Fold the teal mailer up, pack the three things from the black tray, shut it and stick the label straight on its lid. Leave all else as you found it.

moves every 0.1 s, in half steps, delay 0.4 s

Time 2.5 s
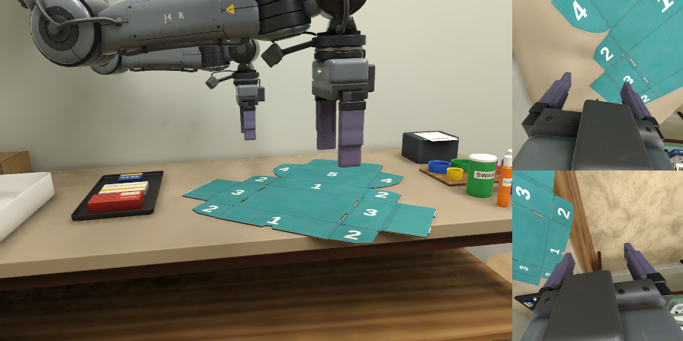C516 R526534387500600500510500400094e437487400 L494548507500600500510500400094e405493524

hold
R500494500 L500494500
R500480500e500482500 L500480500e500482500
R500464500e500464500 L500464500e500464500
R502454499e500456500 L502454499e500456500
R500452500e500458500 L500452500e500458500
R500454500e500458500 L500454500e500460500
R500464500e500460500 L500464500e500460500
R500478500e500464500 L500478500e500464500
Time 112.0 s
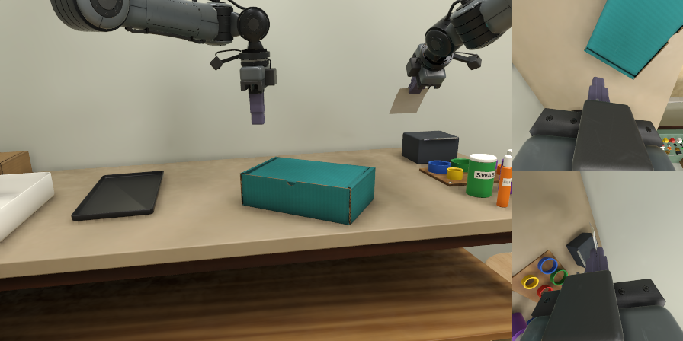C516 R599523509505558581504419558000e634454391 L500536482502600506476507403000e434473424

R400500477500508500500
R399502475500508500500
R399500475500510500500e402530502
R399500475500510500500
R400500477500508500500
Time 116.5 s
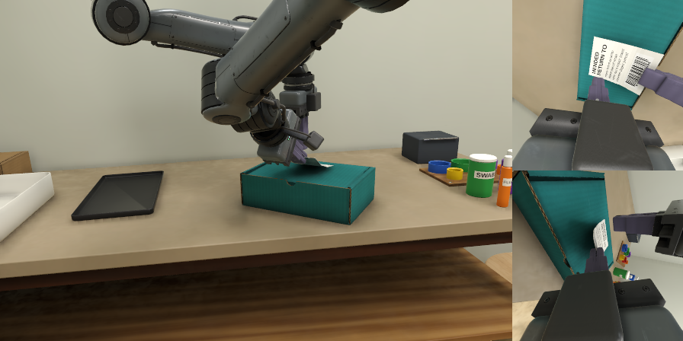C516 R521551450544557569531418548000e524476346 L525551469503600506446506416000e439478444

L500516500
L500512500
hold
hold
R500496500500500500512
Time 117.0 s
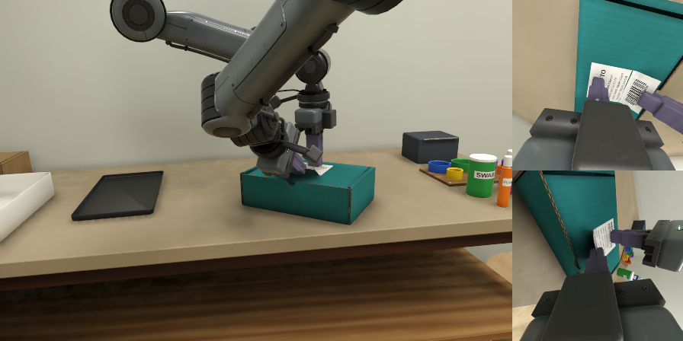C516 R520556449544558569531418548000e522476348 L531559466503600506446507416000e446476449

R500494500
hold
R498494497
R492492488
R491486482
R490484480
R491486482500500500488
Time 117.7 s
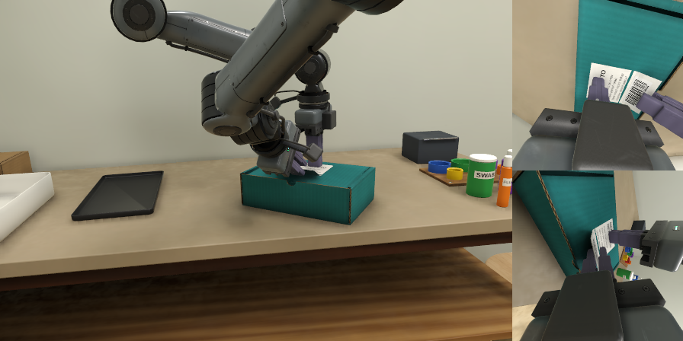C516 R521555449544558569531418549012e523476348 L531559466503600505446506416000e447476449

R498494494
R509502511
R524510537
R533518552
R534516554
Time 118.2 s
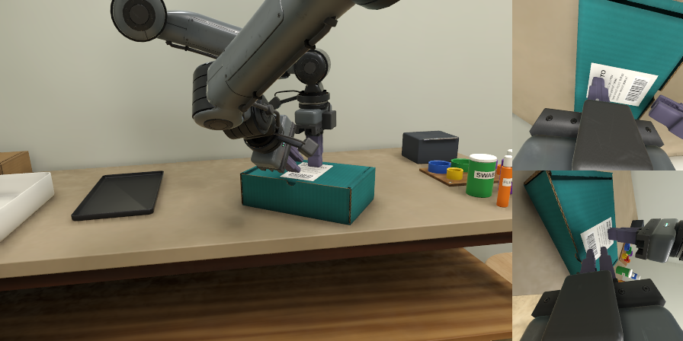C516 R518552445544558569531418549012e522475343 L531559466503600505446506416000e447476449

R528514544
R517518527
R506522510
R497516488
R488510474
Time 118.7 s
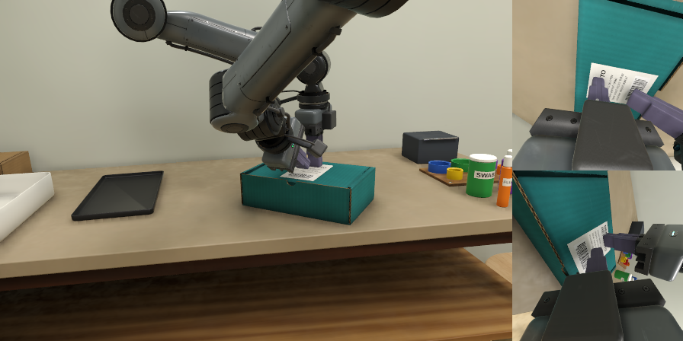C516 R523554454544558569531418549000e524477351 L531559466503600505446506416000e447476449

R477510457
R468512447 L499510498502498499500
R468512447
R470512450
R480512461
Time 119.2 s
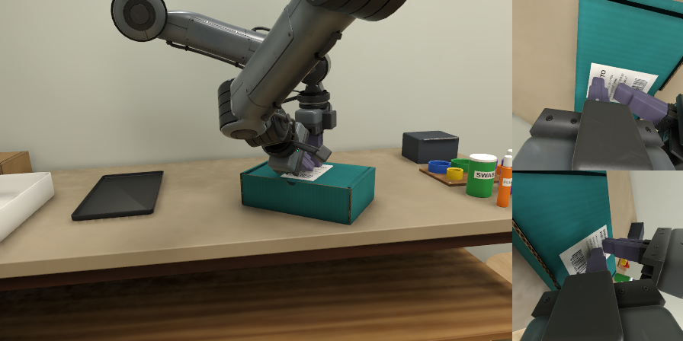C516 R526557458544556570531417547000e524477354 L531559466503600505446506416000e447476449

R489510476495500503500
hold
hold
R492484465494500502540 L490486506502500499540
R494456442494500502540e524490437 L477462512502500499540
